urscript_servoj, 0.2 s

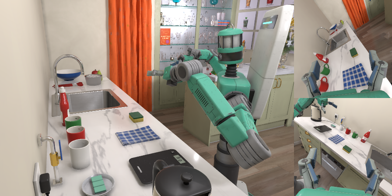R joints 141 63 75 136 119 25 4, 356 -102 1200, 36 87 -34, 93 -35 8, 116. L joints 142 96 83 125 124 58 -29, 378 373 1222, 66 -68 -32, -75 -56 -37, 116. Torso joints 227. Base. Camera 164 1341 1432, 27 -92 -30, -96 -28 0
servoj([2.4565, 1.1004, 1.3090, 2.3712, 2.0751, 0.4448, 0.0701]) # right
rq_move(0) # right
servoj([2.4843, 1.6778, 1.4568, 2.1824, 2.1612, 1.0138, -0.5122]) # left
rq_move(0) # left
set_torso([0.227])
set_base([0.000, 0.000, 0.0000])

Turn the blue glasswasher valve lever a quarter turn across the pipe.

servoj([2.4557, 1.0990, 1.3091, 2.3698, 2.0760, 0.4457, 0.0690]) # right
servoj([2.4841, 1.6784, 1.4567, 2.1833, 2.1594, 1.0126, -0.5113]) # left
set_base([-0.002, 0.007, -0.0995])
